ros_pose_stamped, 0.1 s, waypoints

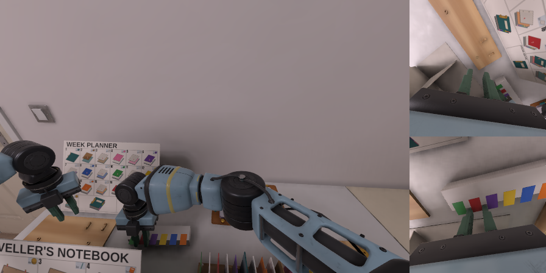R 486 90 51, -20 7 -98, -31 -95 -1, 22. L 567 277 174, 0 0 -100, 37 -93 0, 24. Base. Camera 170 -28 597, 83 -27 -49, -31 -95 0
right_pose: {position: {x: 0.4861, y: 0.0895, z: 0.0508}, orientation: {x: -0.982, y: 0.157, z: 0.105, w: 0.019}}
right_gripper: {position: 0.0216}
left_pose: {position: {x: 0.5666, y: 0.2767, z: 0.1745}, orientation: {x: -0.982, y: -0.187, z: 0.000, w: 0.002}}
left_gripper: {position: 0.0240}
base: {forward: 0.0000, left: 0.0000, turn_left: 0.000}

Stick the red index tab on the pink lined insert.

right_pose: {position: {x: 0.4862, y: 0.0884, z: 0.0580}, orientation: {x: -0.982, y: 0.157, z: 0.101, w: 0.018}}
right_gripper: {position: 0.0208}
left_pose: {position: {x: 0.5669, y: 0.2760, z: 0.1740}, orientation: {x: -0.982, y: -0.187, z: 0.000, w: 0.002}}
base: {forward: -0.0003, left: 0.0001, turn_left: 0.000}
